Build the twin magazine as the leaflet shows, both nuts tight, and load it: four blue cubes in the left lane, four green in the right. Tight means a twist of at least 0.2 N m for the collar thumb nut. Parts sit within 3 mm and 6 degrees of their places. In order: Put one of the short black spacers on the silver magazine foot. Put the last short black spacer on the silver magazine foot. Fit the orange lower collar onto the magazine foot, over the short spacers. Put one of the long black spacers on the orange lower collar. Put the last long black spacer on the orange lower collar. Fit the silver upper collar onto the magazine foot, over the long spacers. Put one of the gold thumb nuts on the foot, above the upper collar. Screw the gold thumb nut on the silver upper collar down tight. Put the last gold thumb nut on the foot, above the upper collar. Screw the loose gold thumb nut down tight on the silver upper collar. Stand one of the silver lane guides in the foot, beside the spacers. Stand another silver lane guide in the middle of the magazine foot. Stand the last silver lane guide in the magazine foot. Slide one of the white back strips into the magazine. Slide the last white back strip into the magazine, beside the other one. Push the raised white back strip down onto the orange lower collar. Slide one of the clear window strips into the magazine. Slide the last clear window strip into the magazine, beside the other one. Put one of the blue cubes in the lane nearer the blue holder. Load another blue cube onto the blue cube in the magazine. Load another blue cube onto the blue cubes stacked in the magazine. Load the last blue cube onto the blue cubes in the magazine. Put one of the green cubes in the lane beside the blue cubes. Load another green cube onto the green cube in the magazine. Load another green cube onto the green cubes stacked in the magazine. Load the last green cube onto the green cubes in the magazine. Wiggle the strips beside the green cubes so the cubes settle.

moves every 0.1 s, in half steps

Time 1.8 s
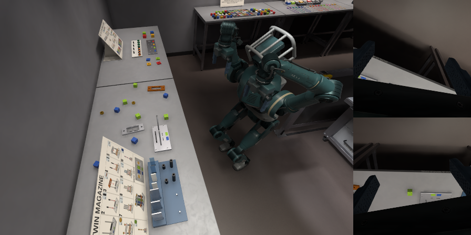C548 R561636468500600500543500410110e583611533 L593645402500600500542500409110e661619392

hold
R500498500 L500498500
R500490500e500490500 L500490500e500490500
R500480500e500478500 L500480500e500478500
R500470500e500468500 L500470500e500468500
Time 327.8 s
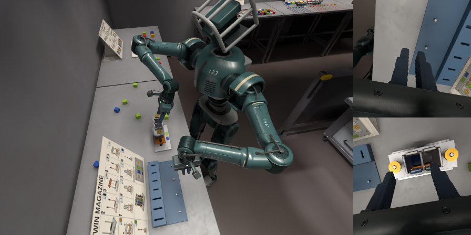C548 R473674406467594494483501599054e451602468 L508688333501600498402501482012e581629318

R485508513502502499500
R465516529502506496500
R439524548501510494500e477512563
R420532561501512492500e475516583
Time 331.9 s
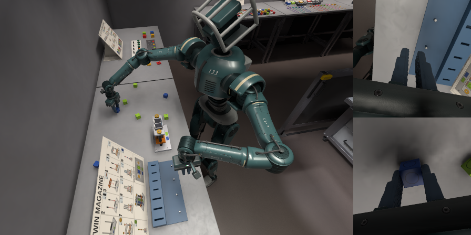C548 R386724472500600500529500596030e444638506 L508688333501600499402501482012e581629318

hold
R501500502500498500494
hold
R500500500500500500500
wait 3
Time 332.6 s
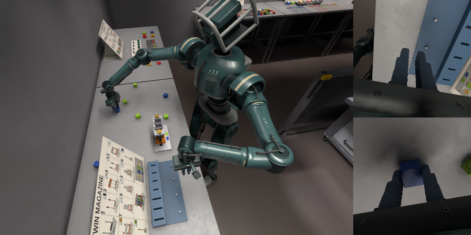C548 R386724472500600500529500596029e444638507 L508688333501600499402501482012e581629318

R500480497
R501460489
R507450458500496500500
R512452423500492500500e493472467
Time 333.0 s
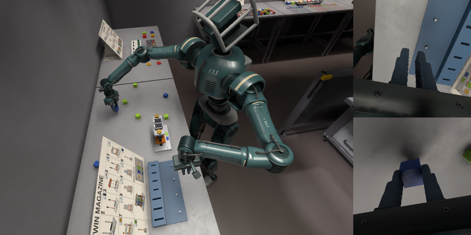C548 R387716466500600500527500596029e444634507 L508688333501600498402501482012e581629318

R514458398500490500500e493476444
R518464389500490500500
R524468384500490500500
R528468386500490500500
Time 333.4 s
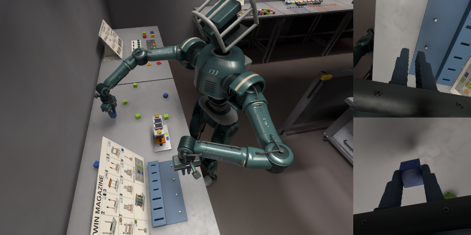C548 R391708442500600500519500598029e442630493 L508688333501600498402501482012e581629318

R536466387500488500500
R547466394500486500500
R561464401500486500500
R570462409500486500500
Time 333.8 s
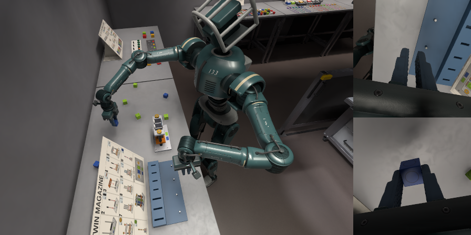C548 R402700419500600500509500600029e444627479 L508688333501600498402501482012e581629318

R583460421500486500500
R593462434499486498500
R602462447499486498500e505460493
R607462461500486500500
